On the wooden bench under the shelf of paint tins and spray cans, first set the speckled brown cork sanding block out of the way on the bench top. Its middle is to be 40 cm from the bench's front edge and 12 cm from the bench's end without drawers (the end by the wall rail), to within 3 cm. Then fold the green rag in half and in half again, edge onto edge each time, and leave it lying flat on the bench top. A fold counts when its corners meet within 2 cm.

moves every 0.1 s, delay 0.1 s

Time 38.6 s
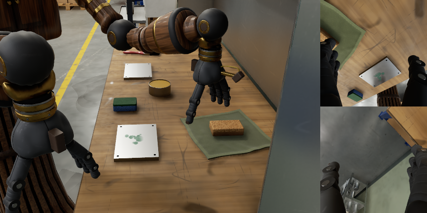C528 R453595355500600500567500574126t500425645i523574647m500574647r477574647e393564409 L533604443500600500433500426126t500576645i523426647m500426647r477426647e471567499

hold
R500502500 L500502500
R500509500e500509500 L500509500e500509500
R500518501e500519500 L499518500e500519500
R500523501e500524500 L499523500e500524500
R500523500e500523500 L500523500e500523500
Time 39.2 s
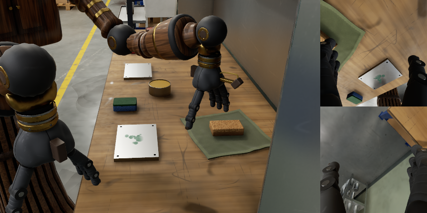C528 R453601355500600500567500574126t500425645i523574647m500574647r477574647e393568410 L532610443500600500433500426126t500576645i523426647m500426647r477426647e471571499

R500520500e500521500 L500520500e500521500
R499513500e500516499 L500513501e501516500
R499505500 L500505501
hold
R500499501 L499499500
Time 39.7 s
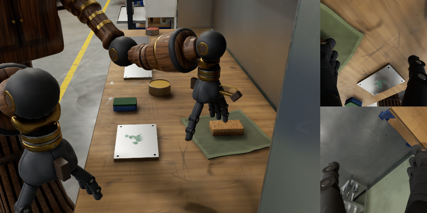C528 R454608355500600500567500574126t500425645i523574647m500574647r477574647e393578409 L533617443500600500433500426126t500576645i523426647m500426647r477426647e471581499

hold
hold
L504502508499496497500t500495500i500505500m500505500r500505500
L509505517498492495500t500488500i500512500m500512500r500512500
L512507526497489493500t500488500i500512500m500512500r500512500
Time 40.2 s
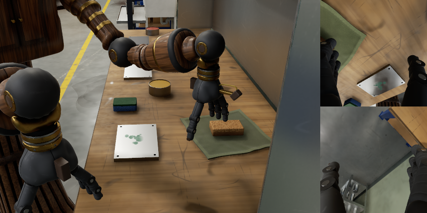C528 R454608355500600500567500574126t500425645i523574647m500574647r477574647e393577409 L534618445503600499436501423126t500573645i523429647m500429647r477429647e470582500

L515508530497487491500t500490500i500511500m500511500r500511500
L516509531497485490500t500493500i500511500m500511500r500511500
L516508531497485490500t500494500i500504500m500504500r500504500
L515509531496485490500t500494500i500504500m500504500r500504500
L516509531496485490500t500493500i500504500m500504500r500504500
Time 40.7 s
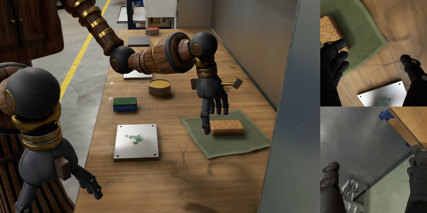C528 R454608355500600500567500574126t500425645i523574647m500574647r477574647e393577409 L542623461520598496459505409098t500560646i523444647m500444647r477444647e469593514

L516509532497485490500t500499500i500503500m500503500r500503500
L516509532497485490500t500501499
L516509531497486490500t500498499i500501500m500501500r500501500
L516509530497486490500t500495500i500503500m500503500r500503500
L515508528497486491500t500485500i500508500m500508500r500508500
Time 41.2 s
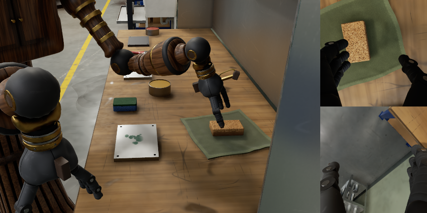C528 R454608355500600500567500574126t500425645i523574647m500574647r477574647e393577409 L552627479539592498486504401092t500556645i523447647m500447647r477447647e466601530

L513507526497487492500t500497500i500501500m500501500r500501500
L510506520498491494500t500501500i500498500m500498500r500498500
L507504513499494496500
L503501506499497497500
L500500502
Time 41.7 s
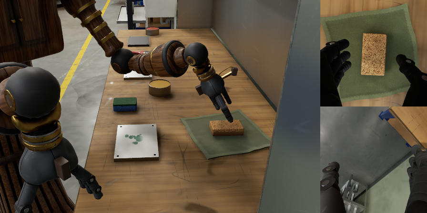C528 R454608355500600500567500574126t500425645i523574647m500574647r477574647e393577409 L558631489550587503505500400087t500553645i523448647m500448647r477448647e465604540

L499500500500500500500
L500500500
hold
L500501500
L501509500
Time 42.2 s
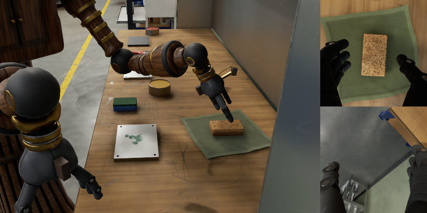C528 R454608355500600500567500574126t500425645i523574647m500574647r477574647e393577409 L558631489550587502505500400088t500553645i523448647m500448647r477448647e465604540

L502517500500501500500
L503520500
L503519500500501500500
L502517500
L500513500
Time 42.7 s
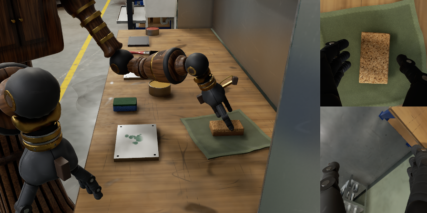C528 R454608355500600500567500574126t500425645i523574647m500574647r477574647e393577409 L559640489550587502504500400088t500553645i523448647m500448647r477448647e464605540

L499506500
hold
L500499500
hold
Lt500495500i500503500m500503500r500503500
Lt500488500i500511500m500511500r500511500
Li500511500m500511500r500511500
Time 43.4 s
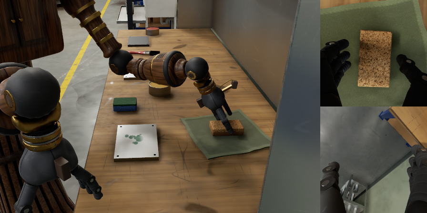C528 R454608355500600500567500574126t500425645i523574647m500574647r477574647e393577409 L559643489550587502504500400085t500552645i523449647m500449647r477449647e463605540

Li500511500m500511500r500511500
Lt500495500i500512500m500512500r500512500
Lt500496500i500511500m500511500r500511500
Lt500495500i500505500m500505500r500505500
Lt500500499m500501500r500501500
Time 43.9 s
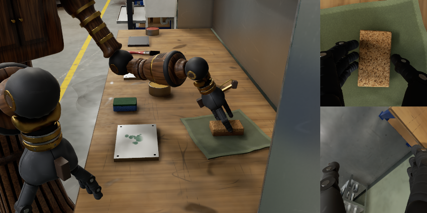C528 R454608355500600500567500574126t500425645i523574647m500574647r477574647e393577409 L559643489550587502504500400059t500542646i523466647m500465647r477466647e463605540

Lt500494499i500501499m500502499r500502499
Lt500488498i500505499m500506499r500506499
Lt500484497i500507498m500509498r500508498
Li500506499
Lt500484497i500506499m500511498r500511498
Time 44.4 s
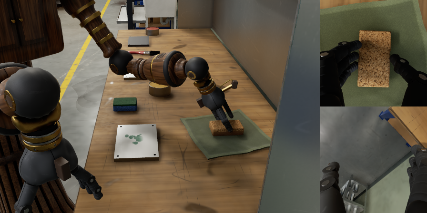C528 R454608355500600500567500574126t500425645i523574647m500574647r477574647e393577409 L559643489550587502504500400057t500539645i523471646m500465647r477465647e463605540

Lm500512498
Lt500485498r500512498
L500497500
L500486500
L499474497
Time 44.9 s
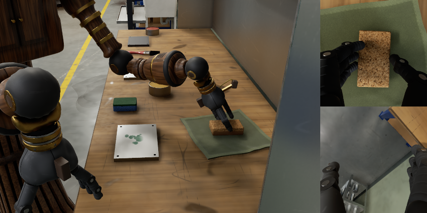C528 R454608355500600500567500574126t500425645i523574647m500574647r477574647e393577409 L559642489550587502504500400056t500539645i523476645m500465647r477465647e463605540

L496473485500501500500
L492480470500502500500
L490489458500503500500
L489497452500504500500
L488500450500504500500
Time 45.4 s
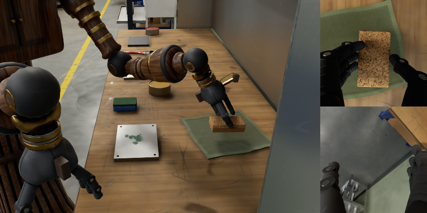C528 R454608355500600500567500574126t500425645i523574647m500574647r477574647e393577409 L556632475550587500500500400056t500539645i523476645m500465647r477465647e463603530

L488500450500503500500
L488500450500503500500
L488500450500504499500
L488500451500504499500
L488500451500504500500
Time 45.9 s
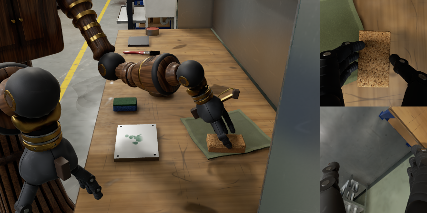C528 R454608355500600500567500574126t500425645i523574647m500574647r477574647e393578409 L550632447550587497493500400056t500539645i523476645m500465647r477465647e459597508

L488500451499504500500
L488501452499503500500
L489505456500503500500
L491510464500503500500
L495518480
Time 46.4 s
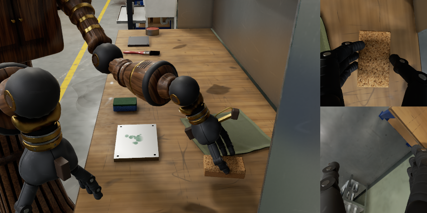C528 R454608355500600500567500574126t500425645i523574647m500574647r477574647e393578409 L544634422550587494487501401056t500539645i523476645m500465647r477465647e459584491

L498523493
L500520500
L500514501
L500506501
hold
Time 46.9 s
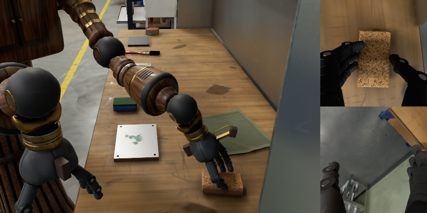C528 R454608355500600500567500574126t500425645i523574647m500574647r477574647e393578409 L543644418550587494486500401056t500539645i523476645m500465647r477465646e461578487

hold
hold
Lt500510500i500491501m500491500r500491500
Lt500515500
Li500491501m500491500r500491500
L500500500t500512499i500491501m500491500r500491500
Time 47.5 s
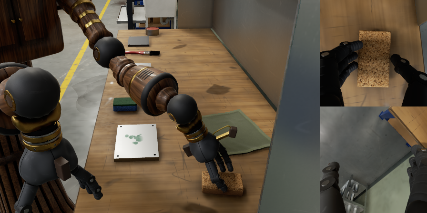C528 R454608355500600500567500574126t500425645i523574647m500574647r477574647e393577409 L543644418550587493486500401066t500544645i523471646m500460647r477461647e461578487

Lt500502500i500491501r500491500
Lt500498500i500491501m500496500r500491500
Li500491500m500499500r500491499
Lt500497500i500491500r500491499
Li500491500r500491499
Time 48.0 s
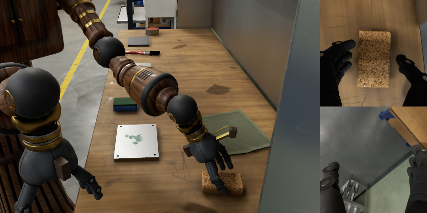C528 R454608355500600500567500574126t500425645i523574647m500574647r477574647e393577409 L543644418550587493486500401081t500551645i523458647m500452647r477448647e461578487

Li500491499r500491498
Li500491499r500491498
Li500491499r500491498
L500497500i500491499r500491498
L500487500i500491498r500491497
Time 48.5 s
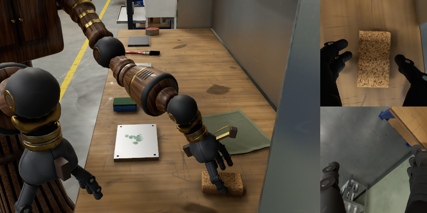C528 R454608355500600500567500574126t500425645i523574647m500574647r477574647e393577409 L543644418550587493486500401080t500549645i523445646m500452647r477435644e461578487

L499476502i500491498r500491497
L496472509500497501500i500491498r500491497
L493476520500493501500i500491498r500493498
L489486532501489502500t500499500i500491497r500494498
L486498541501486503500i500491497r500495498
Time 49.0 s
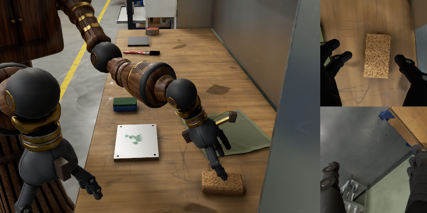C528 R454608355500600500567500574126t500425645i523574647m500574647r477574647e393577409 L542633422549587495491500400079t500549645i523433644m500452647r477423641e457584490

L485503546501485503500t500498500i500491497r500496499
L485504546501485503500t500498500i500493497r500496499
L486504543502485503500t500498500i500494498r500497499
L487504539502486503500t500498500i500495499r500497499
L490503530501489503500i500497499r500497499
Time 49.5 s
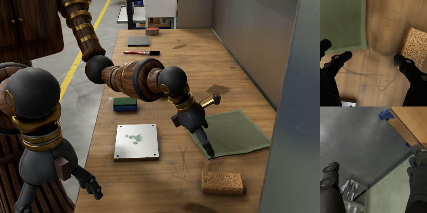C528 R454608355500600500567500574126t500425645i523574647m500574647r477574647e393577409 L534634446544590509518501402077t500547644i523421640m500452647r477416639e449598500

L494502520501493502500i500497499r500497499
L497501510t500501500i500496499r500497499
Lt500502500i500497499r500497499
Lt500503500i500497499r500497499
Li500497499r500497499
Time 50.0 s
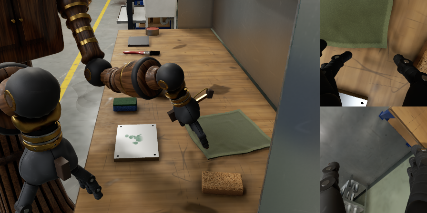C528 R454608355500600500567500574126t500425645i523574647m500574647r477574647e393577409 L531635455540591515528503404077t500547645i523415638m500452647r477412637e447602505

L500499500500499500500t500491500i500503503m500508500r500503503
Lt500487500i500498499m500509500r500497498
Lt500487500i500496498m500509500r500496497
L499500501t500489500i500494497m500508500r500494496
Lt500490500m500507500
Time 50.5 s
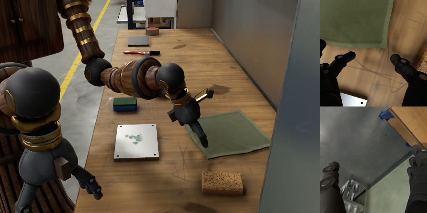C528 R454608355500600500567500574126t500425645i523574647m500574647r477574647e393577409 L531635455540591515529503404062t500539645i523413638m500460647r477409636e448601505

Lt500490500i500497498m500507500
Lt500490500i500496498m500507500r500498499
Lm500506500
Lm500506500r500498499
Li500497498m500506500r500498499
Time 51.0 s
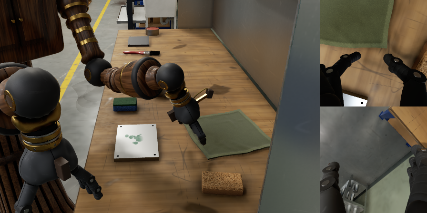C528 R454608355500600500567500574126t500425645i523574647m500574647r477574647e393577409 L530635456540591515529503404040t500527645i523406634m500469647r477404633e447602505

Li500497498m500506500r500498499
Li500497498r500498499
Li500497498r500497498
L502501500r500497498
L510506501i500498498r500497497
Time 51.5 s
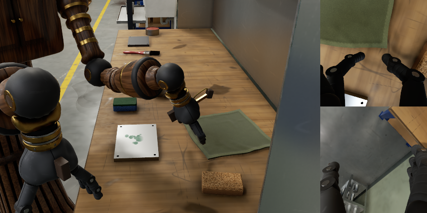C528 R454608355500600500567500574126t500425645i523574647m500574647r477574647e393577409 L530635456540591515529503404031t500525645i523402632m500476647r477400631e447602505

L518512503500501500500i500498498r500497498
L521517504i500498499
L519520504i500499500
L512519502
L504516500i500498498
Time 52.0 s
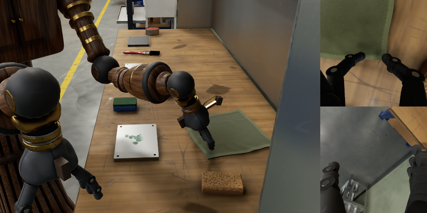C528 R454608355500600500567500574126t500425645i523574647m500574647r477574647e393578409 L539642457540591515528504404030t500525645i523399630m500477647r477396628e454599507

L499513500
L499510501
L500505501
L500501500
hold
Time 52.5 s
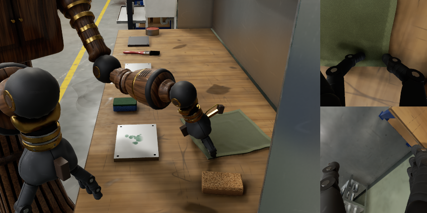C528 R453608355500600500567500574126t500425645i523574647m500574647r477574647e393577409 L540648457540591515528503404030t500524645i523397628m500477647r477396628e455599507

hold
L500502500
L500503500
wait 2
Lt500493501m500505501
Lt500490499m500509497
Lt500490499m500509498
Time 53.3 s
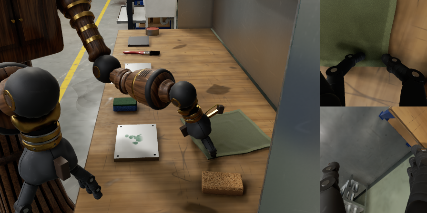C528 R453608355500600500567500574126t500425645i523574647m500574647r477574647e393577409 L540649457540590514528503404029t500523645i523397628m500477647r477396628e454599507

Lt500489497m500509497
Lt500489498m500507498
Lt500490498m500507498
Lt500491498m500507498
Lt500491498m500507498
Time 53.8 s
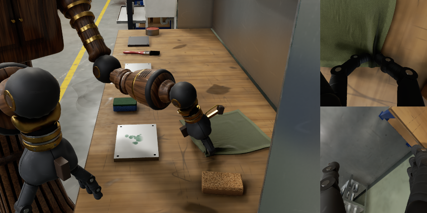C528 R454608355500600500567500574126t500425645i523574647m500574647r477574647e393577409 L540649457540591514528503404004t500510643i523397628m500488644r477396628e454599507

hold
hold
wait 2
L499491504t500494497
L497481507
L497473511500500499500
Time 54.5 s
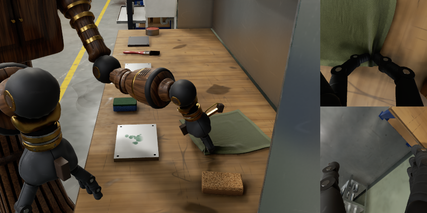C528 R454608355500600500567500574126t500425645i523574647m500574647r477574647e393577409 L540646458540591515528503404003t500507643i523397628m500487645r477396628e454600508

L495469515
L493467521501500499500
L492469526501500499500
L491475531501499498500
L489481535501499498500
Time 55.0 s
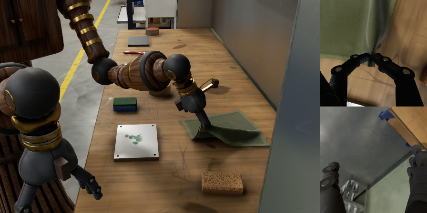C528 R454608355500600500567500574126t500425645i523574647m500574647r477574647e393577409 L536630468542590515528503404003t500507643i523397628m500487645r477396628e452604513

L488490538501500498500
L488500539501500498500
L489511536501500498500
L490518532501499498500
L493519523
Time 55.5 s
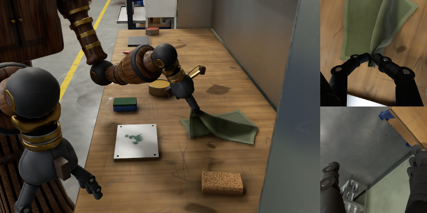C528 R454608355500600500567500574126t500425645i523574647m500574647r477574647e393577409 L530630488545588516529503404003t500507643i523397628m500487645r477396628e446612530

L495515515
L497508507501500500500
hold
hold
hold
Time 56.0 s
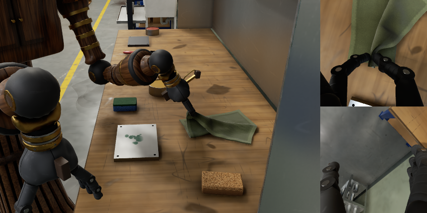C528 R454608355500600500567500574126t500425645i523574647m500574647r477574647e393577409 L528635494546587517529504404003t500507643i523397628m500487645r477396628e443615538

L499507504
L499514508
L498517509500500499500
L498517509
L498515508
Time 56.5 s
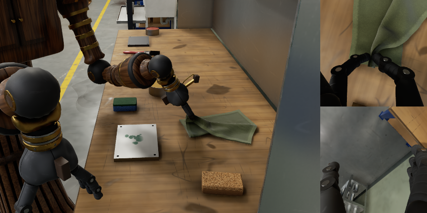C528 R454608355500600500567500574126t500425645i523574647m500574647r477574647e393577409 L528641497547587517529503404003t500507643i523397628m500487645r477396628e441616542

L498512506
L499507503
hold
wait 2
Lt500508500m500493501
hold
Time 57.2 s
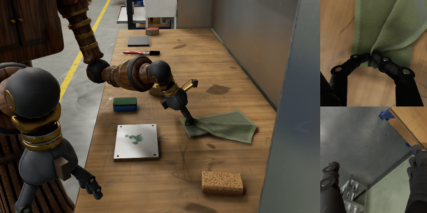C528 R454608355500600500567500574126t500425645i523574647m500574647r477574647e393577409 L527645499547587517529503404003t500507643i523397628m500487645r477396628e439616545

Lt500508500
Lt500510501m500494501
Lt500510502
Lt500509501
hold
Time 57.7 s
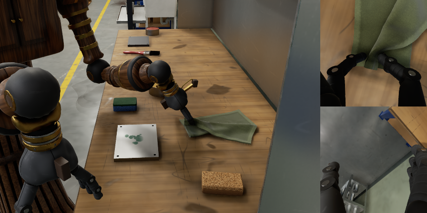C528 R454608355500600500567500574126t500425645i523574647m500574647r477574647e393577409 L527645499547587517529503404022t500518644i523397628m500479646r477396628e439616545

hold
hold
hold
L500485500
L503473499
